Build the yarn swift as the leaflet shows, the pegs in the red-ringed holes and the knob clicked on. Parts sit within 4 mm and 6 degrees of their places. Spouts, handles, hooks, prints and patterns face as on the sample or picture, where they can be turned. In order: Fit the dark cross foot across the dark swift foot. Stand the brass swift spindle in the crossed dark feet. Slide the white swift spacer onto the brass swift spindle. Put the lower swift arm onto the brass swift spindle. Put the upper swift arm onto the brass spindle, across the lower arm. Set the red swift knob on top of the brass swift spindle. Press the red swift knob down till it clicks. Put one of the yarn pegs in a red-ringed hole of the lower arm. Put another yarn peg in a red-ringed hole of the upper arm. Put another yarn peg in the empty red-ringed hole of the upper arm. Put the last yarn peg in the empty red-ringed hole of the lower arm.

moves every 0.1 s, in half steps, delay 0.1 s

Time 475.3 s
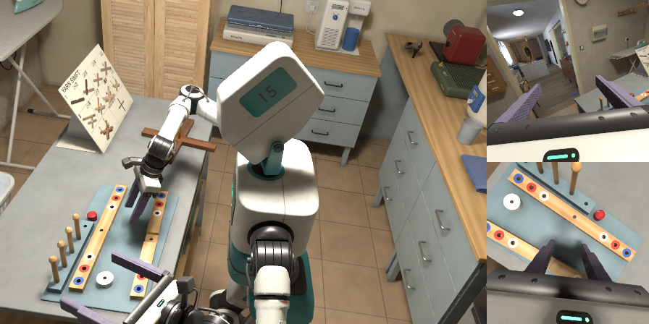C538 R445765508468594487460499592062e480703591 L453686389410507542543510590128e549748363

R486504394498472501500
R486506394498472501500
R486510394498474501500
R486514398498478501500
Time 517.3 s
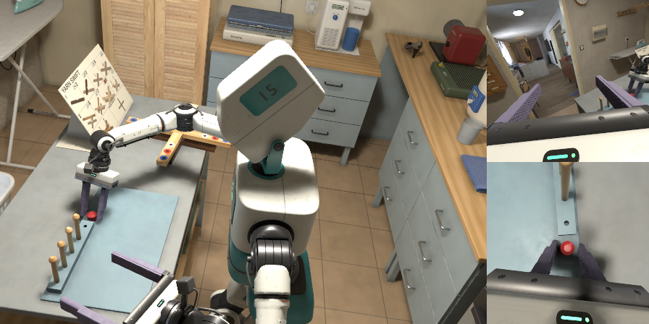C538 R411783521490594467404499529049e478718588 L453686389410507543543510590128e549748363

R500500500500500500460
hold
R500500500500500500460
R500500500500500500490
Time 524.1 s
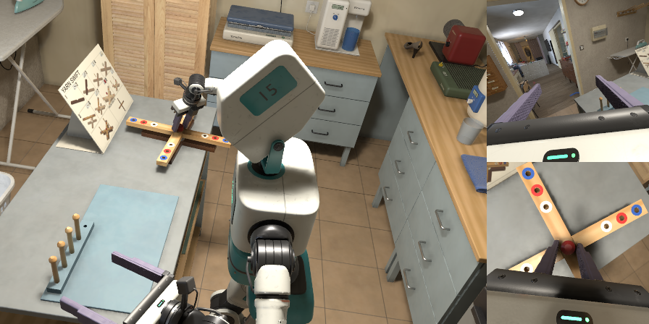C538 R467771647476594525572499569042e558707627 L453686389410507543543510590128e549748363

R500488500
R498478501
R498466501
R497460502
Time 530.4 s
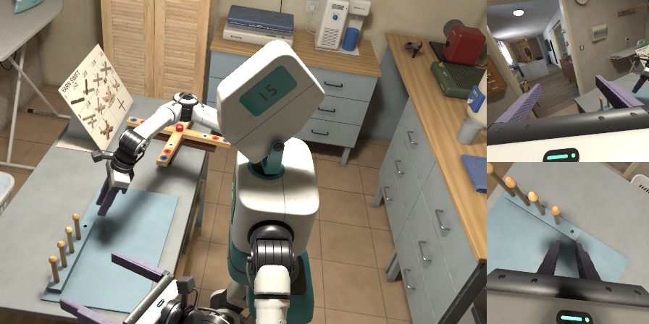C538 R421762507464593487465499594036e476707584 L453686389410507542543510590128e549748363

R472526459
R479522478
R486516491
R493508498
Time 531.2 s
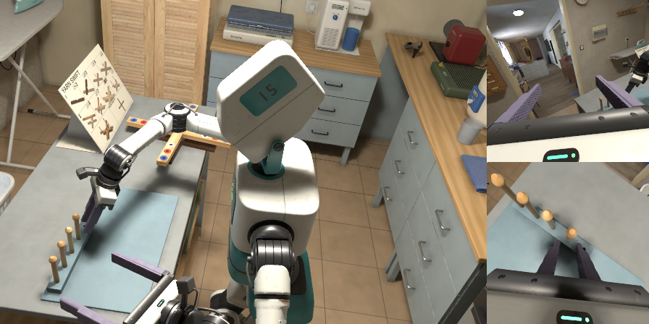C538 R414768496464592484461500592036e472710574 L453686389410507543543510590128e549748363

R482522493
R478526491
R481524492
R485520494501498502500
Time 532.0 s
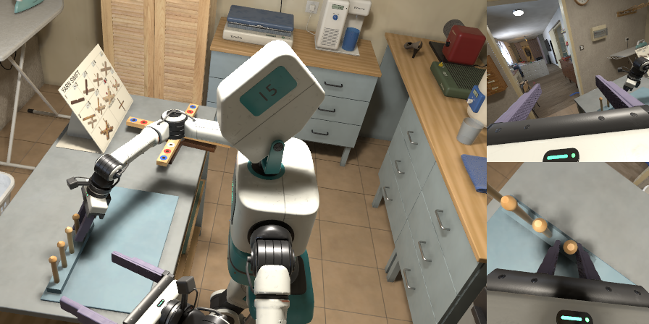C538 R408776494464592485460500592036e471714569 L453686389410507543543510590128e549748363

R502500499500500500464
hold
hold
hold
hold
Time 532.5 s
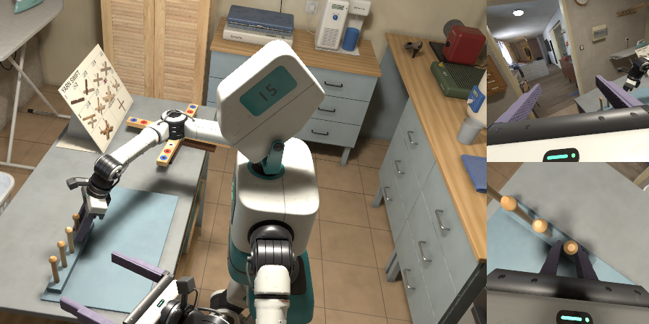C538 R408776494464592485460500592019e470714569 L453686389410507543543510590128e549748363

hold
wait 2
R500488500
R500476500
R500462503
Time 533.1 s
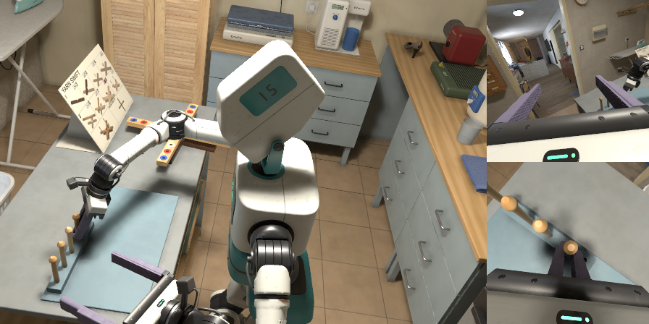C538 R408775494464592484460500592013e470714569 L453686389410507543543510590128e549748363

R503454510
R513450538500504500500
R523452568500508500500e517472560
R528462589500516500500e527476573
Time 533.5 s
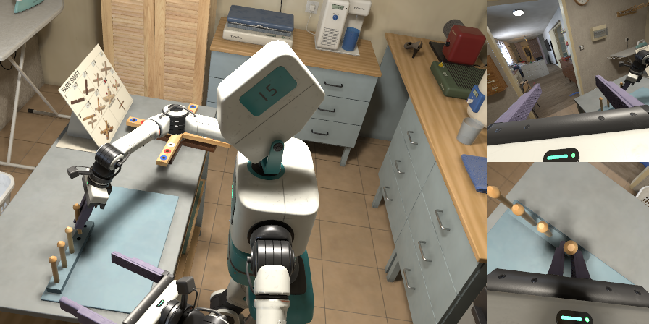C538 R409765498464592485461500592013e471709573 L453686389410507543543509590128e549748363

R531474599500522497500e533482575
R534486602500524497500
R532488603502526499500
R533490605502526499500
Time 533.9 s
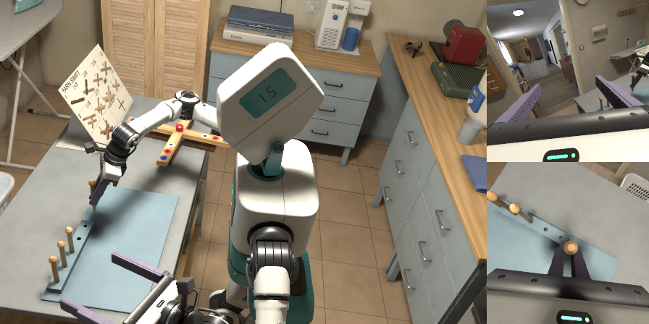C538 R416759518462592490475500597013e479706590 L453686389410507543543509590128e549748362

R533492605502526499500
R535492604502526499500
R535492604499526498500
R534492602499526498500e563496558
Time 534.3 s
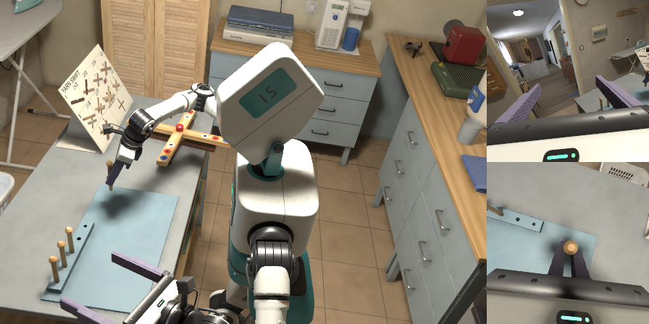C538 R424757542461592498495500600013e491705605 L453686389410507543543510590128e549748363

R534494602502526499500e565492551
R533494605502526499500
R535494604502526499500
R534490602502526499500
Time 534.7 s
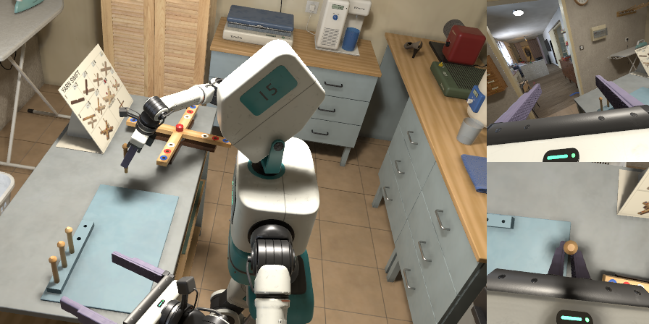C538 R431755565461592506515500599013e506705617 L453686389410507543543509590128e549748363

R535492604502526499500
R535492604500526500500
R535492604500526500500
R535492604502526499500
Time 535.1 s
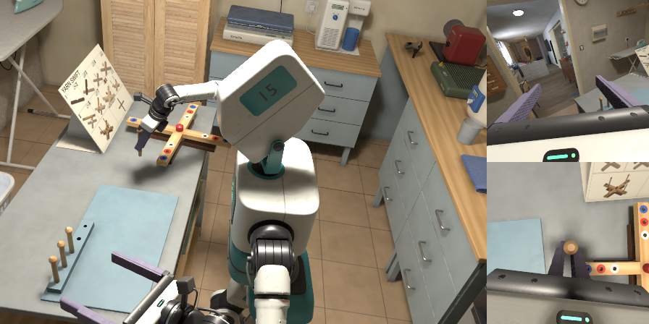C538 R439753587463592513534500594013e522706624 L453686389410507543543510590128e549748363

R534492602502526499500
R534492602500526500500
R535492604500526500500
R536492603502526499500
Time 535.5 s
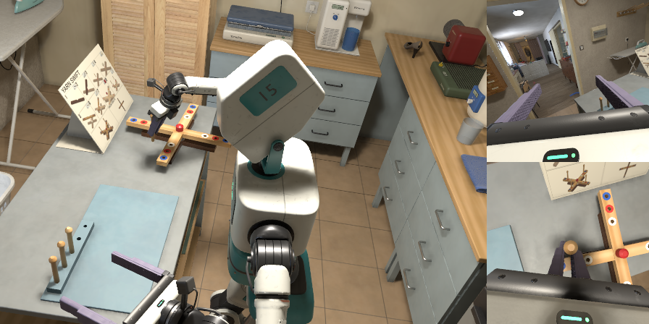C538 R447752610467592520552500586013e536706627 L453686389410507543543510590128e549748363

R536492603502526499500
R536492603503526500500
R536492603501526502500
R535492601500526500500
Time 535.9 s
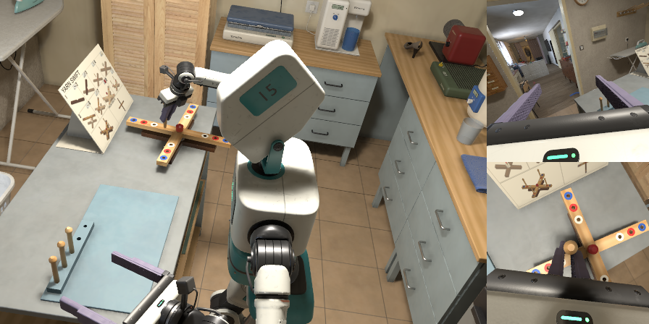C538 R455750633472592526568500574013e546707628 L453686389410507543543510590128e549748363

R534492602502526499500
R535492604502526499500e511506502
R536494603503526500500e508506501
R536500603501526502500e506502501
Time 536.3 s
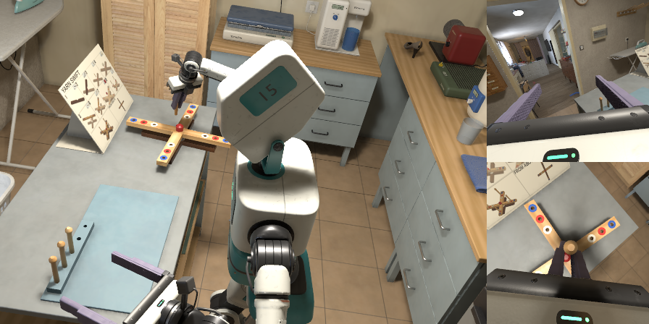C538 R463748656478592531581500559013e550707628 L453686389410507543543510590128e549748363

R535508601503524500500
R532522591502520499500
R527534577502514499500
R518542554503508500500
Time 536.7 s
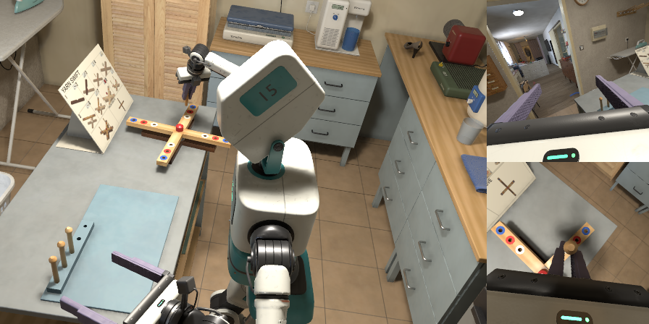C538 R471750678483592535590500543013e550707628 L453686389410507543543510590128e549748363

R510544530
R504536512
R501524504
hold
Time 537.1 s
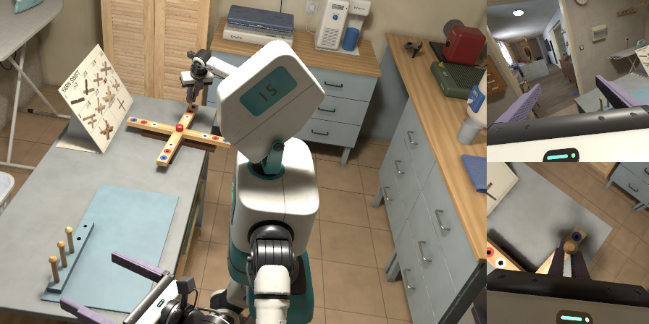C538 R474759686485592536592499540013e551707628 L453686389410507543543510590128e549748363

hold
R499500498
hold
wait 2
R502504499498500501500
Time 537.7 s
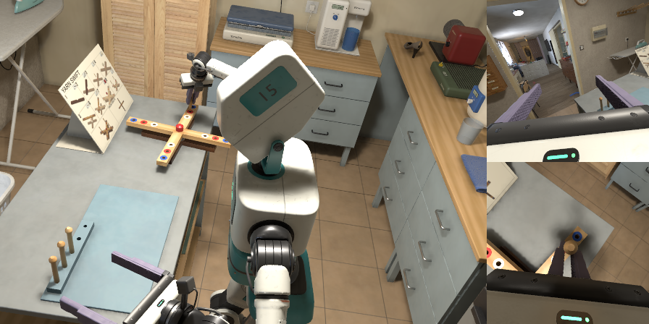C538 R474761686485592536592500540013e551707628 L453686389410507543543510590128e549748363

R502510499
R500512500
R500514500
R500516503493500500500
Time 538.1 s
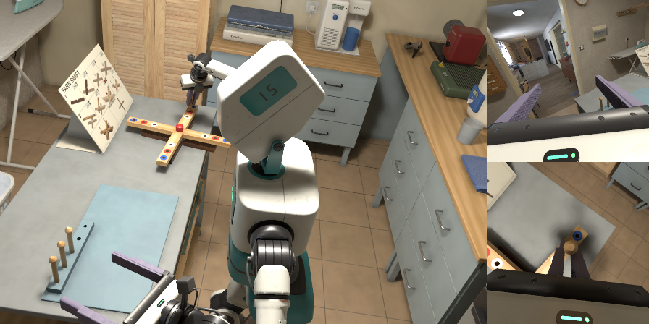C538 R474763686484592536592500540013e552707628 L453686389410507543543510590128e549748363

R502520506487500502500
R500524507482500503500
R502526506482500503500
R501524502488500501500
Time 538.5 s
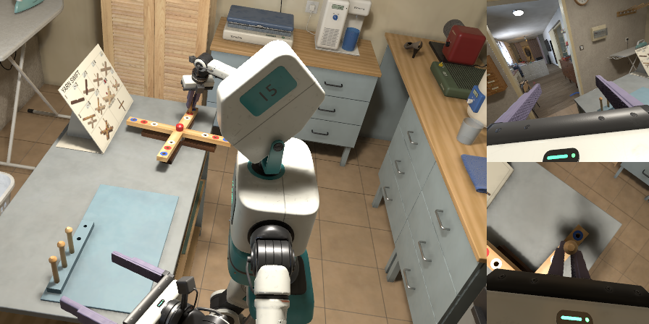C538 R474767687482595526592506540013e549707628 L453686389410507543543510590128e549748363

R499522496
R498520494
R498522494
R498522494
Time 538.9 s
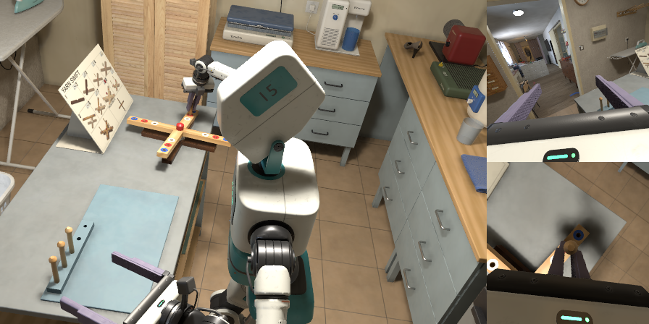C538 R475771687482596523592508539013e548707628 L453686389410507543543509590128e549748363

R499516496
R499514496497500500500
hold
hold
R498506497
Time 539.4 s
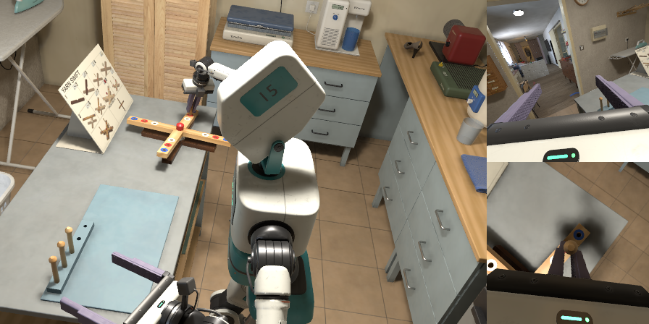C538 R475772687482595523592508539013e548707628 L453686389410507543543509590128e549748363

R498498497500500497500
R496486495508500497500
R497478492516500498500
R500478493516500498500
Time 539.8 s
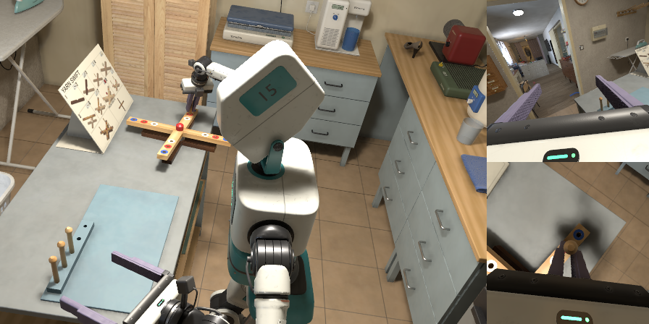C538 R474770687483595528592505539013e548707628 L453686389410507543543510590128e549748363

R501484494512500499500e512506499 Le501500502
R500490497506500498500
R499496498503500500523
hold
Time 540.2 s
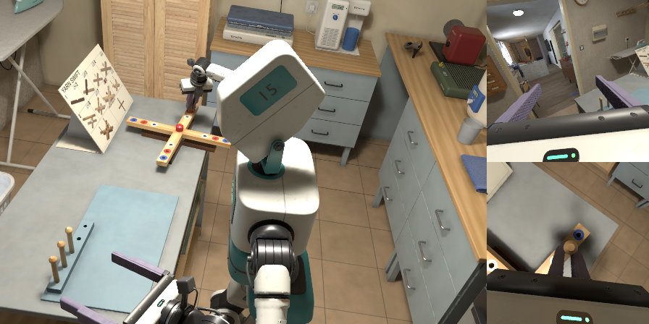C538 R474767686485592535592500539013e552708628 L453686389410507543543510590128e549748363

R500498500500500500500
hold
R500500500
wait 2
R504490492
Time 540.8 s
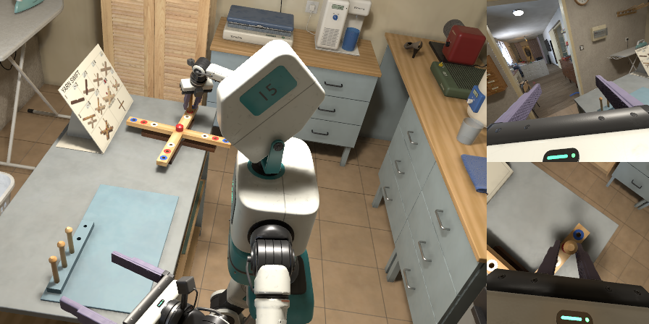C538 R474767686484592536592500539036e552708628 L453686389410507543543510590128e549748363

R507478480
R509464458500498500500
R508456437500494500500
R497460415500484500500
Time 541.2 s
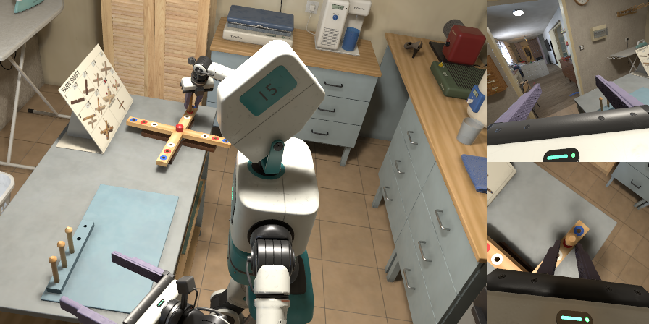C538 R476762681484592536592500540036e555708627 L453686389410507543543510590128e549748363

R486472401499474498500
R477484392499468498500
R470492390499464498500e507504500
R469498391499464498500e498504501
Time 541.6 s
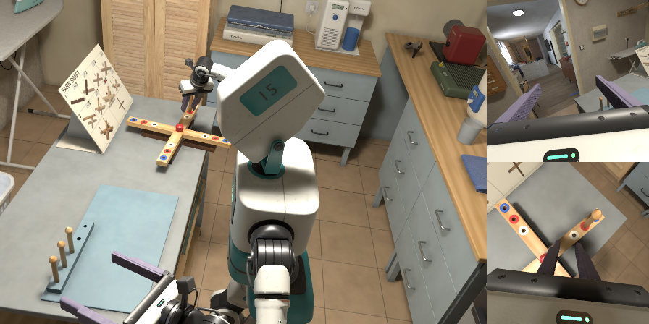C538 R473756660478592533583500555036e561707627 L453686389410507543543510590128e549748363

R466502391497464500500e491502504
R464504392497464500500e484500505
R464504392497464500500e476498505
R465504389497464500500e469498505
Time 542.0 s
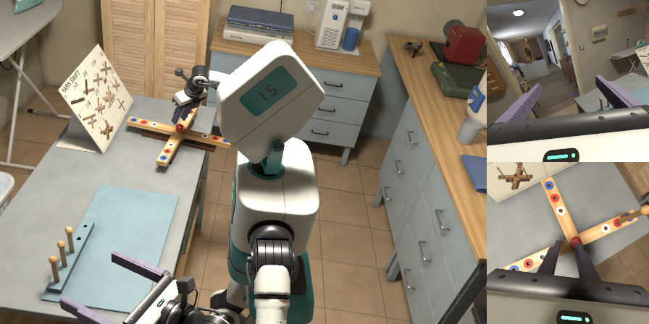C538 R466755636471592526565500576036e559708627 L453686389410507543543510590128e549748363

R466504391500464500500e464500505
R466504391500464500500
R464504392497464500500
R467504392497464500500
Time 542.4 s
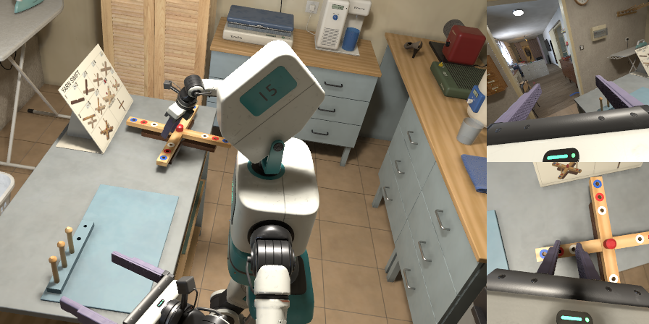C538 R458756612465592517542499591036e550707628 L453686389410507543543510590128e549748363

R467504392498464501500
R467504392500464500500
R467504392500464500500
R469504391498464501500e424492485 Le498500501
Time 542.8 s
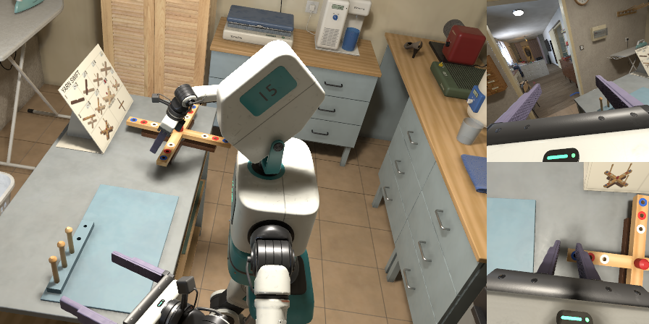C538 R450757588462592507516499599036e536707627 L453686389410507543543510590128e549748363

R469502391498466501500
R467502392498466501500
R469504391499464498500
R469504391499464498500
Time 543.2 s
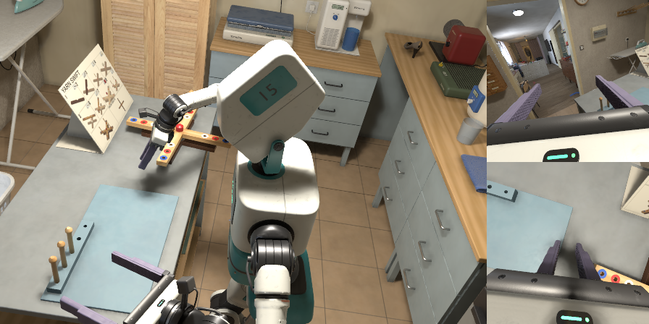C538 R443758564461592496489500599036e518706623 L453686389410507543543510590128e549748363

R469504391498466501500e422492456
R468502394498472501500e422496448
R470500395498480501500e422496438
R468504394498490501500
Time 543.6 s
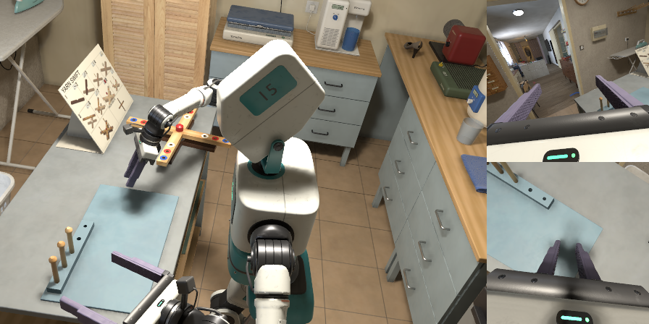C538 R436758540464592487465500594036e499705613 L453686389410507543543510590128e549748363

R467504395
R468502397
R468504397
R466508398
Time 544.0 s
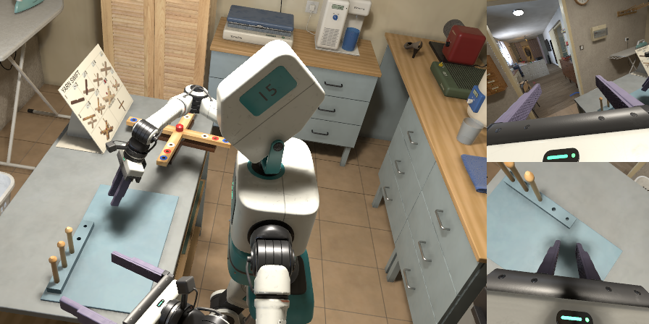C538 R429759517465592485461500592036e482704595 L453686389410507542543510590128e549748363

R465510399
R462514406
R461518414
R464524435
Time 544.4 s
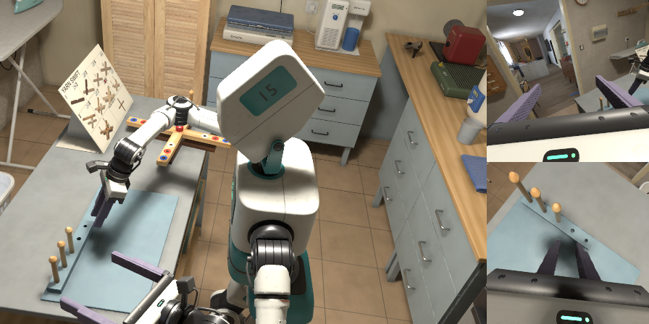C538 R421762494465592485461500592036e472705574 L453686389410507542543510590128e549748363

R467526455
R475522476
R486516491
R493508498
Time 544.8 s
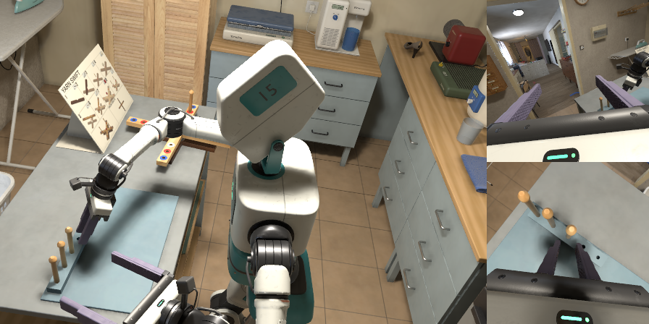C538 R414767483465592485461500592036e469708562 L453686389410507543543510590128e549748363

hold
hold
hold
R494506499
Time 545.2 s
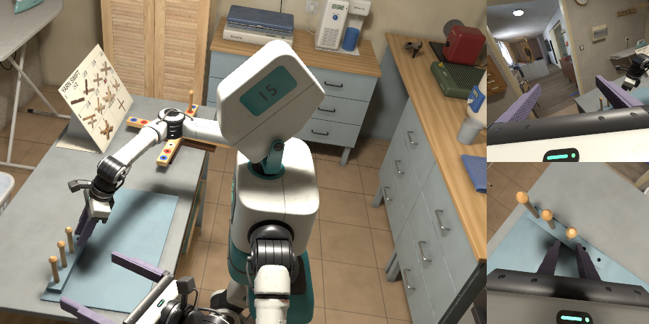C538 R413768483464592484461500592036e469708562 L453686389410507543543510590128e549748363

R488514497500498500500
R482522493
R478526491
R481524492
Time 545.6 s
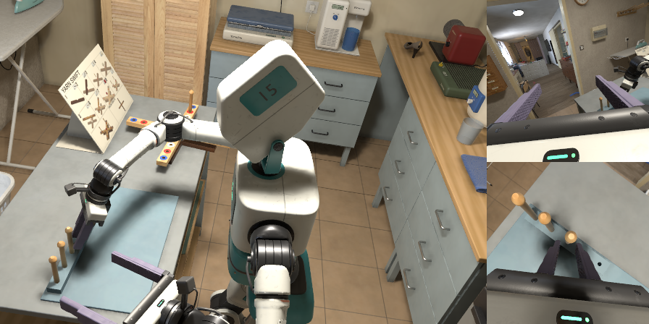C538 R410771482465592484460500592036e469710560 L453686389410507543543510590128e549748363

R485520494
R488514497
R492510496
R496506498
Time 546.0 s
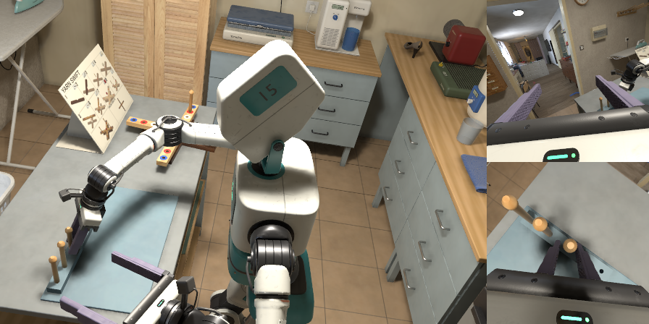C538 R407775481465592484460500592036e468712557 L453686389410507543543510590128e549748363

R499502498
hold
R500500500501500502464
hold
R500498500500500500500
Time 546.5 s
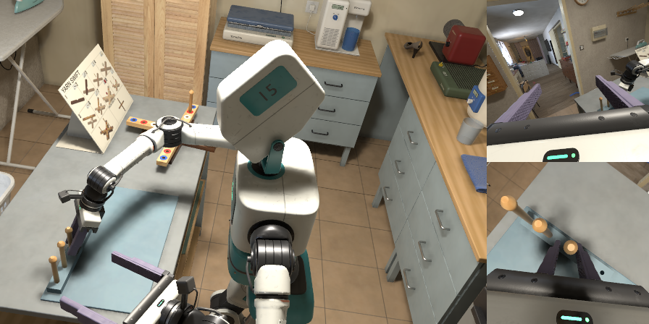C538 R407776480464592484460500592036e468713556 L453686389410507543543510590128e549748363

hold
hold
hold
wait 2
R500490500
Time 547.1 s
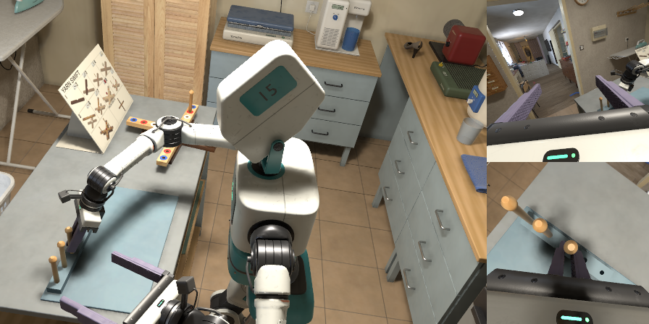C538 R407776480464592484460500592013e468712556 L453686389410507543543510590128e549748363

R500476500
R501462502
R504450505500502500500
R512436523500508500500
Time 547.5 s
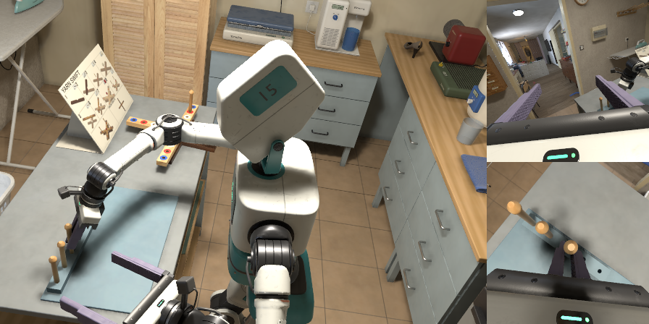C538 R407771480464592484460500592013e468710556 L453686389410507543543510590128e549748363

R525430544500516500500e505456541
R537442563500526500500
R542458573500534497500
R543470578500536497500
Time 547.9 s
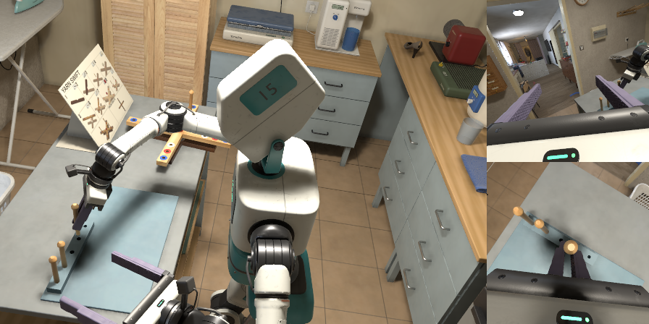C538 R412757489462592489471500596013e469702565 L453686389410507543543510590128e549748364

R545478581502536499500
R548484584500538500500
R548488584497538500500
R548490584491534502500
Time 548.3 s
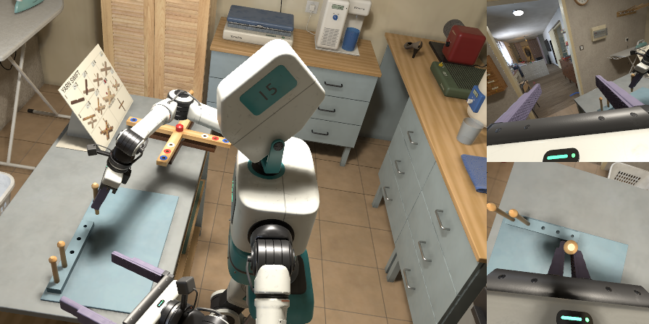C538 R422752507460592499498501600013e474699578 L453686389410507543543510590128e549748364

R549490583485532504500
R550492585482532503500
R552492586481532502500
R553490585480532500500e576502585
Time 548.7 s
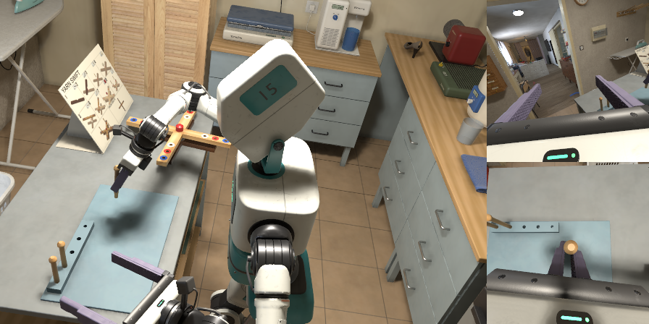C538 R433749525457590500523511597013e483700596 L453686389410507543543510590128e549748364

R552490583482532499500
R550490585483532498500
R550492585483532498500
R553492585483532498500
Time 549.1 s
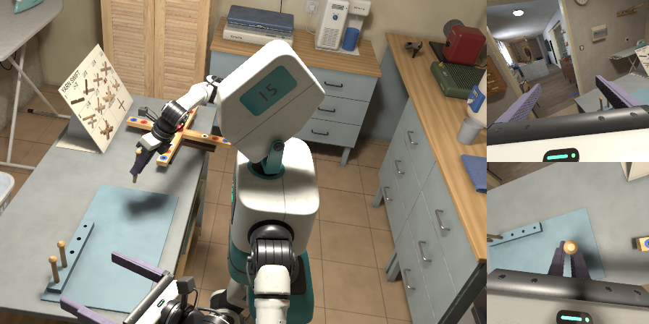C538 R444746544456590497545525586013e502701614 L453686389410507543543510590128e549748363

R552490583485532496500
R550490585486532498500
R550490585487534500500
R550490585489534498500
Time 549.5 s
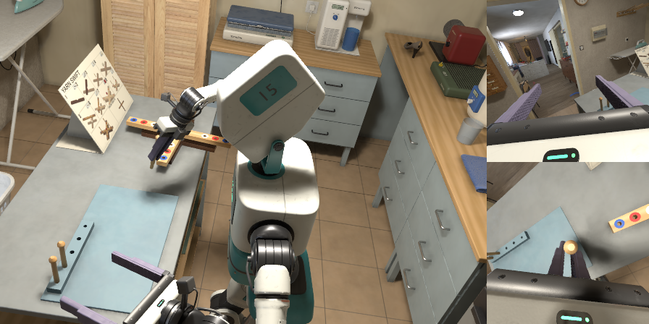C538 R456744562456590497564534568013e526704625 L453686389410507543543510590128e549748363

R550490585490534497500
R549490586492536499500
R549490586493536500500
R550490585494536502500e592520486
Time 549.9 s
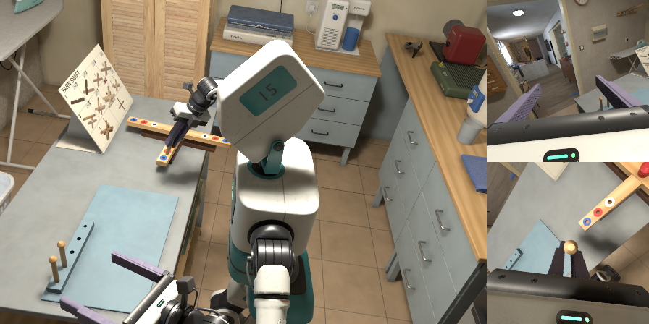C538 R467742581456590501580539546013e550707628 L453686389410507543543510590128e549748363

R550490587497536502500e584526482
R551488589502530503500
R553488595510524503500
R556490598518516501500
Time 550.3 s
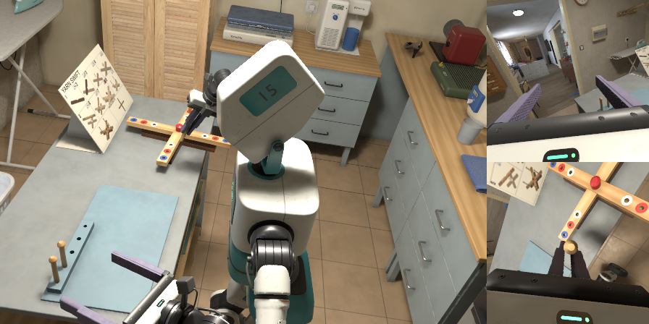C538 R477740598455589508587542524013e570712624 L453686389410507543543509590128e549748363

R556492598525510496500e559514471
R557502597526510488500e543510478
R559514596522512483500e532496479
R556532585516514475500e523484488
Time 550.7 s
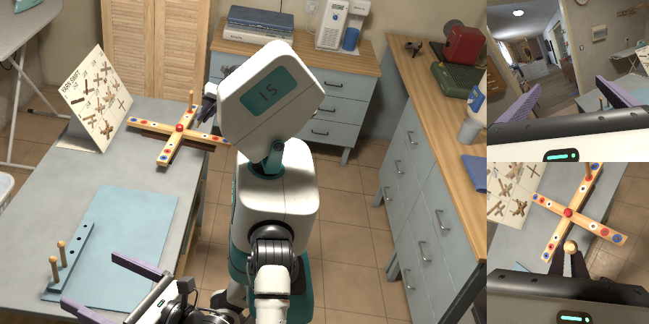C538 R491738622459587528591536520013e584715617 L453686389410507543543510590128e549748363

R551546572512516469500e503476500
R539558553506514468500e489478508
R527562533501512472500
R518558517499510476500
